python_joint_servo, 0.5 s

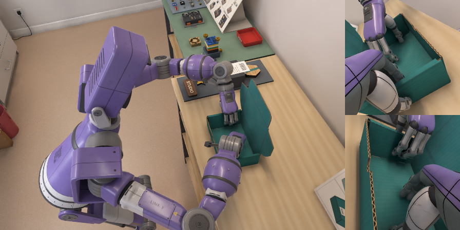R joints 104 40 -78 102 74 -56 6, 542 -41 877, 1 1 -100, 57 82 1, 58, tips 15 10 124, 21 82 126, 4 85 125, -13 86 122. L joints 98 38 -59 81 98 -79 -51, 557 112 895, 0 0 -100, -4 100 0, 17, tips 15 -34 123, 21 -66 126, 4 -67 125, -12 -67 121. Torso joints 364. Base. Camera 295 -638 1898, 3 64 -77, 98 -16 -10
right.servo_j([1.822, 0.701, -1.361, 1.781, 1.291, -0.981, 0.103])
right.gripper.move(0.058)
right.move_thumb(0.015, 0.010, 0.124)
right.move_index(0.021, 0.082, 0.126)
right.move_middle(0.004, 0.085, 0.125)
right.move_ring(-0.013, 0.086, 0.122)
left.servo_j([1.713, 0.660, -1.038, 1.419, 1.714, -1.374, -0.894])
left.gripper.move(0.017)
left.move_thumb(0.015, -0.034, 0.123)
left.move_index(0.021, -0.066, 0.126)
left.move_middle(0.004, -0.067, 0.125)
left.move_ring(-0.012, -0.067, 0.121)
torso.move(0.364)
base.move(0.000, 0.000, 0.000)

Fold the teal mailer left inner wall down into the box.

right.servo_j([1.815, 0.700, -1.368, 1.775, 1.286, -0.980, 0.100])
right.gripper.move(0.061)
right.move_thumb(0.015, 0.009, 0.124)
right.move_index(0.021, 0.085, 0.126)
left.servo_j([1.715, 0.659, -1.038, 1.416, 1.713, -1.377, -0.894])
left.gripper.move(0.000)
left.move_thumb(0.017, -0.060, 0.113)
left.move_index(0.020, -0.045, 0.119)
left.move_middle(0.004, -0.057, 0.121)
left.move_ring(-0.012, -0.063, 0.121)
